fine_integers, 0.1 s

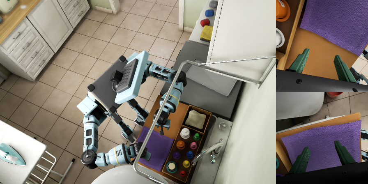R 515 -219 94, 0 0 -100, -96 -27 0, 60. L 483 16 127, 0 0 -100, -88 -48 0, 61. Base. Camera 879 -318 1596, -43 25 -87, 72 68 -16
51521,-21926,9424,-25035,18907,4,6045,48317,1603,12741,-27026,15995,-31,6143,0,0,0

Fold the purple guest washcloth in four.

51517,-21926,9419,-25039,18915,2,6045,47569,-510,11441,-25779,17963,-167,6143,0,12,3
